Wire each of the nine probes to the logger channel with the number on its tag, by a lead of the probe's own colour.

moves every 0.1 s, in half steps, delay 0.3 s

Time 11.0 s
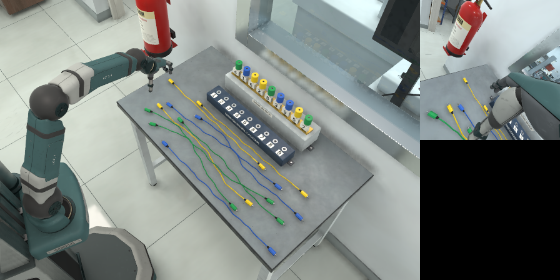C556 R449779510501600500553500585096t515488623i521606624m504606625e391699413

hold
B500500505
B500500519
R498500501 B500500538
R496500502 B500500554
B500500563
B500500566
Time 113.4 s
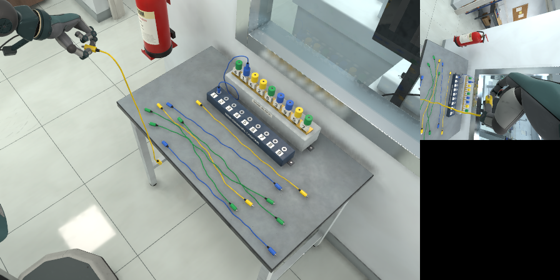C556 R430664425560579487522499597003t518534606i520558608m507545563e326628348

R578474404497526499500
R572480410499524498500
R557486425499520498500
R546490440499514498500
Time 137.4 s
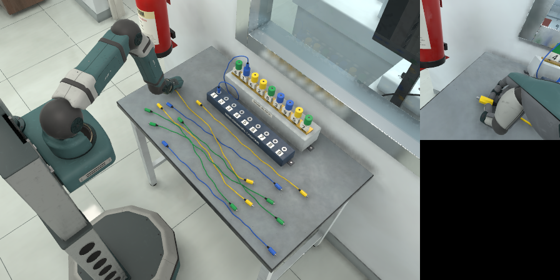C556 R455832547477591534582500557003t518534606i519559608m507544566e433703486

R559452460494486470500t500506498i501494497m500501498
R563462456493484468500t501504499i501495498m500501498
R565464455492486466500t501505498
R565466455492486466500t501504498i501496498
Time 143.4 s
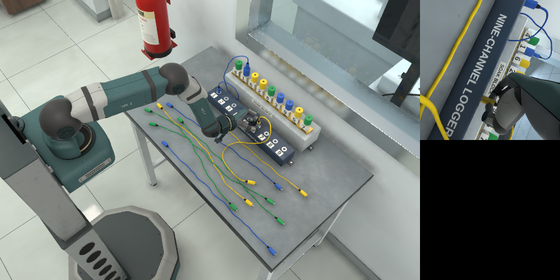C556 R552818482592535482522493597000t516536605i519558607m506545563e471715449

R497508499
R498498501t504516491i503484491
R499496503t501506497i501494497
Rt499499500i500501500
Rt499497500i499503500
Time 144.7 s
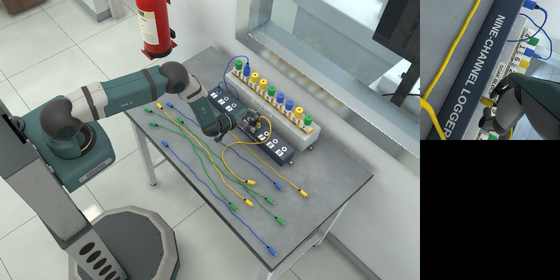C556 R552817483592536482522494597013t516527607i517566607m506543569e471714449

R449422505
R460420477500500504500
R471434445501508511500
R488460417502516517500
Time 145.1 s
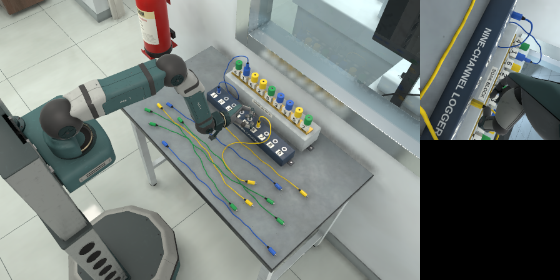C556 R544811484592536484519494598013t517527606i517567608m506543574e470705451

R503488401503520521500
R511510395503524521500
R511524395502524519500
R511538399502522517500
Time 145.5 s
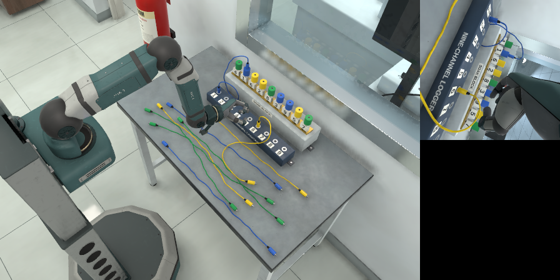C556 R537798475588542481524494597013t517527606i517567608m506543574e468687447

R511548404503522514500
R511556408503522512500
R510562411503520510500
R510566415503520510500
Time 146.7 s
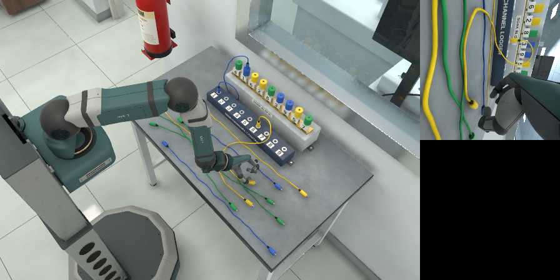C556 R541826424561564454560500580013t517527606i517567608m506543574e479702422

R496520493500502500500
R492534488
R493538490
R498530496
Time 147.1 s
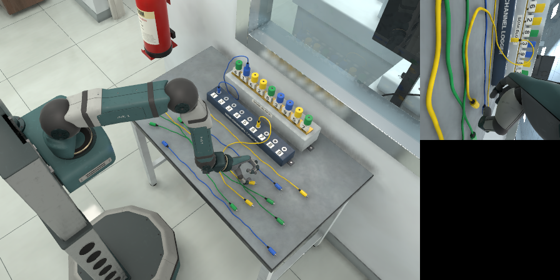C556 R541827423561564454560500580013t517527606i517567608m506543574e479703421

R502518504
R506508508
hold
R502500504t501500500
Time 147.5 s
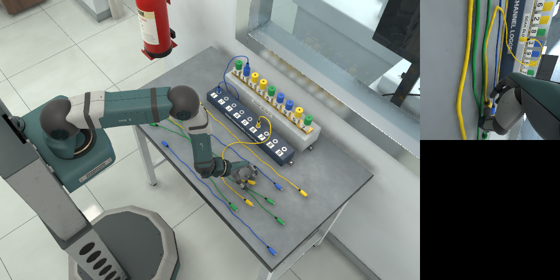C556 R540834422561564453561500579013t517527606i517567608m506543574e480709421

Rt501505500i500495500
hold
hold
Ri501495500
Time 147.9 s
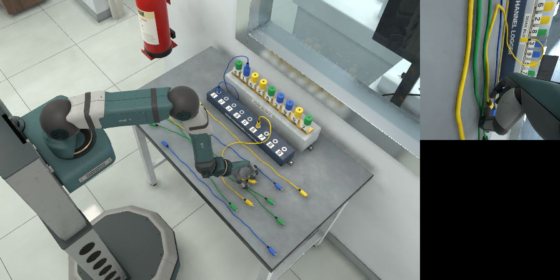C556 R541834423561564454561500580013t517527606i517567607m506543574e480710421

Ri501495500
Rt501502500
Rt500500499i500499499
Ri500498499m500500498
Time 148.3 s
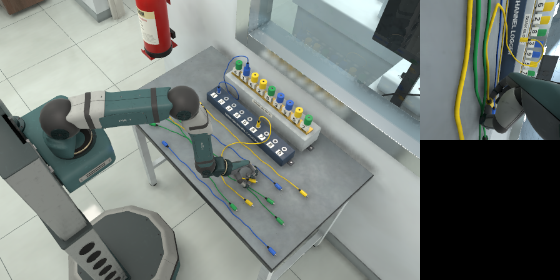C556 R541834423561564454561500580006t517532606i518562608m506543574e480710421

Rt500501499m500500497
R500500500507506505500
R499498498513510514500m500500498
R501498497517514516500
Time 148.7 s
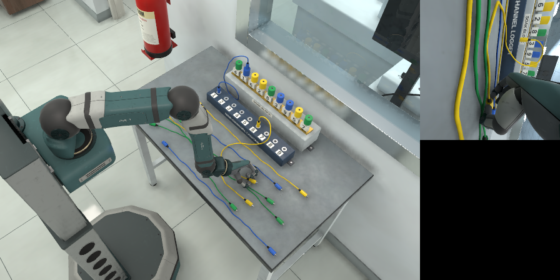C556 R541834423561564454561500580005t517531606i518560607m506544573e480710421

R502498499518516518500
R502500499518516518500
R502498499518516518500
R502500499516516519500
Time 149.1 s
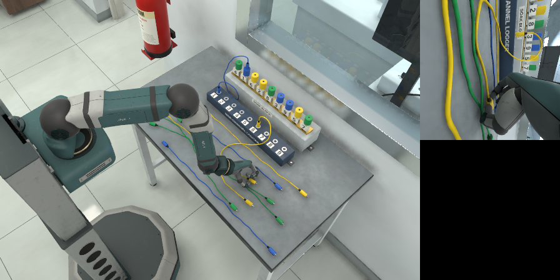C556 R541834423551574456567498575004t517532606i518559608m506544571e480707421

R500500500514514515500
R500500500509510509500i500499500m500500501
R500502500t501499500i500502500m500500502
Rt500498501i499504500
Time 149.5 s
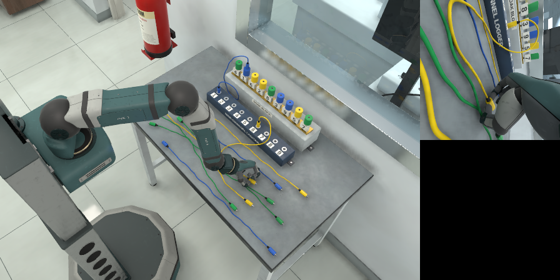C556 R540835423538584460574499567004t517532606i518559608m506544571e480704420

Rm500500502
Ri499504501m500500502
R500502500
hold
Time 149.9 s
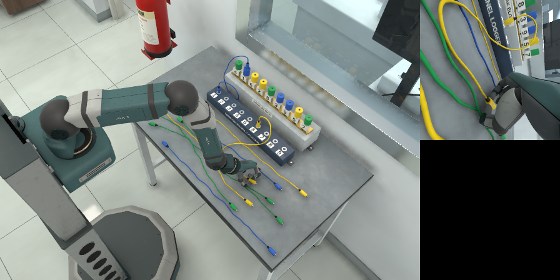C556 R540835423532586462577499564006t517531606i518561607m506543572e480703420

Rt501503499i501497499
Rt502512495i502489495m500500498
Rt503519490i504483490m500500497
Rt502518490i503484491m500500497
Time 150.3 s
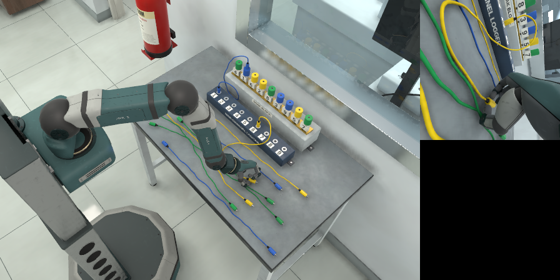C556 R540835423533586462577499564008t517531606i518563607m506543574e480703420

Rt501513494i502488494m500500497
Rt501508497i502491496m500500497
Rt500504499i501494498m500500497
Rt500505498i501493497m500500497
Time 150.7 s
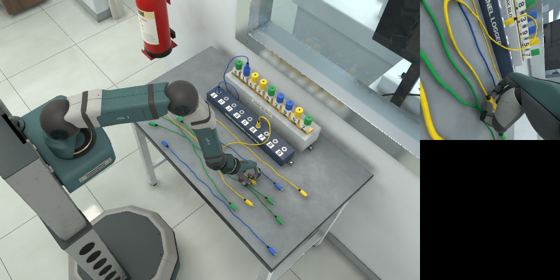C556 R540835423532586462577500564000t518537604i518560606m506543571e480703420

Rt500504499i501494498m500500497
R500498500t500505498m500500497
R500478500m500500497
R501450502502500499500
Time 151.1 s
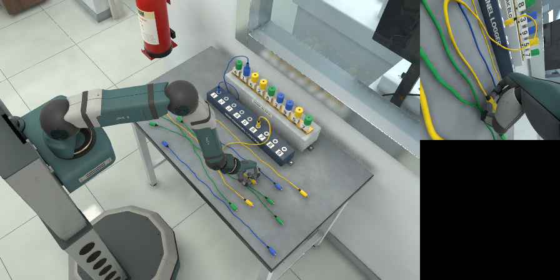C556 R540835423533586462577499564001t518536605i518560607m507544567e480703420

R501424515508504498500t501504499i501495498m500501498
R501412530514508497500
R505416547523514498500m500501499
R506428557531516496500t501506497i501494497
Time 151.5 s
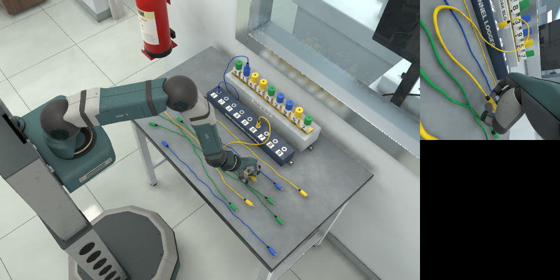C556 R540828424533587462577498564001t518536605i518560607m507544564e479698420

R505438564533518495500t500506497
R505442564533516495500t500504498i500495498
R506444566534516497500
R506446566534516497500
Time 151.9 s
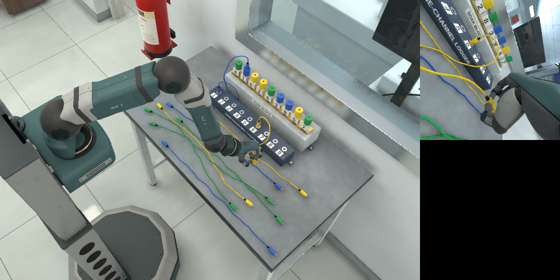C556 R541812434532591475583485554002t518535606i519560608m506545563e475684423

R505446564535514499500
R503446565537514498500
R503444565537514498500
R503446565536512500500t500505498
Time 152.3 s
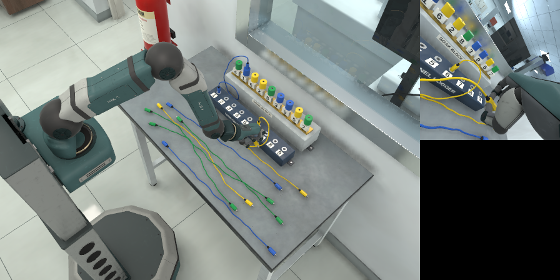C556 R542800449533594495588472539002t518535606i518560608m506545563e470677428

R505448564536512500500i501496498
R505452564536510500500i501495497
R505454564537510502500t501506497i501494496
R505456564537510502500t501507497i501493496
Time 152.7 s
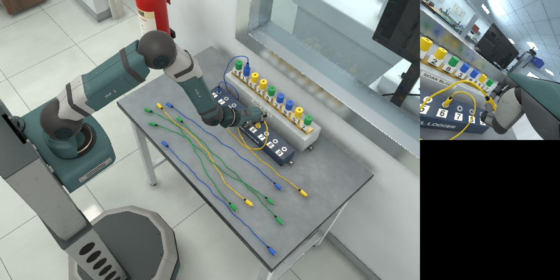C556 R543789463533593517591463522002t518535606i518560608m506545563e466671433

R504456567538508504500t501509496i502492496
R504460567538508504500t501510495i502490495
R504466567538508504500t501509496i502491496
R505470569538506506500t501510496i501490495
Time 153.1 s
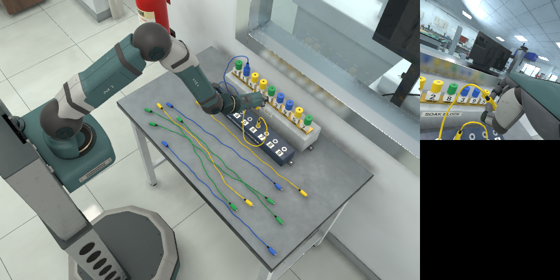C556 R544779477534586538592461505002t518536605i518559607m506545563e463668437

R506472571537506507500t501510495
R505476569537504507500
R505482569537504508500t501509496
R504486572537504508500
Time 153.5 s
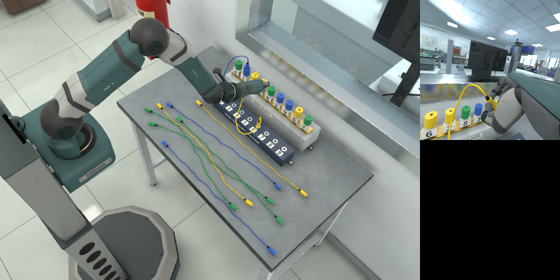C556 R545771492533574558593466489001t518536606i518559608m506545563e461668441

R505494573536502509500
R505498575536502509500
R506502573537502511500t501508496i502491495
R505504573537502511500t501507497i502492496
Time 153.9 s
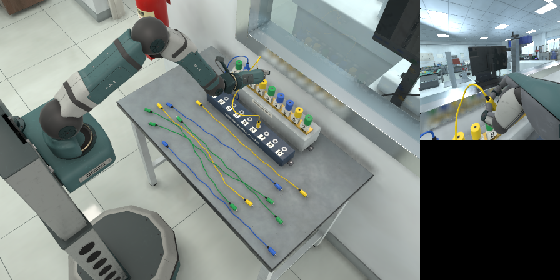C556 R546767508531558575595476479001t518536606i518559608m506545563e460671447

R506518571537500511500
R504536567534500510500
R503558547524500508500
R503570525513500505500
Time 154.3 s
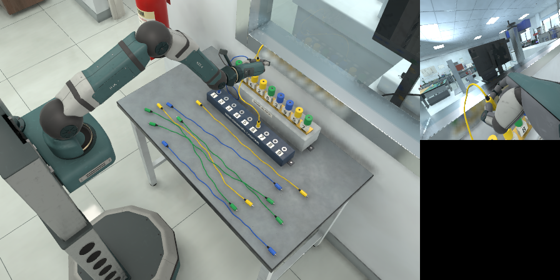C556 R547767524528539588596490474001t518536606i519560608m506545563e461680454

R502572508505500502500
R500566500
R501542497t500504498i500495497
R501516497t500502499i500496498
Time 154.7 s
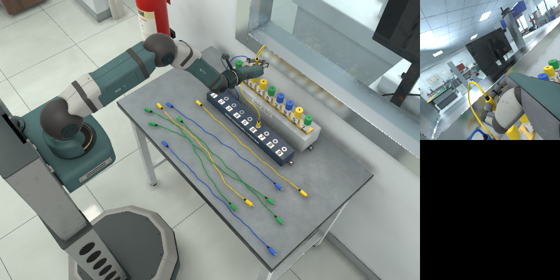C556 R548778533526527593596499473001t518536606i519560608m506545563e463696460

hold
Rt500503499
hold
R500502500499500503500
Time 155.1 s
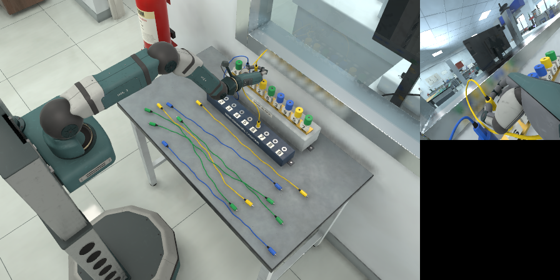C556 R548786533526526593596499473002t518535606i518560608m506545563e464704460

R499504498496500506500
R501508497495500507500
R501508497493500508500
R501510497493500508500t501504498
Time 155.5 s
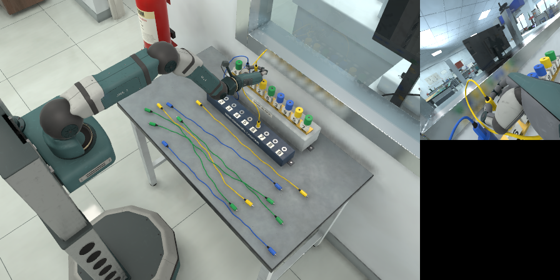C556 R548786533526527593596501473002t517535606i518559608m506545563e464704460

R499506498
R500506500
R500508500
R500510500
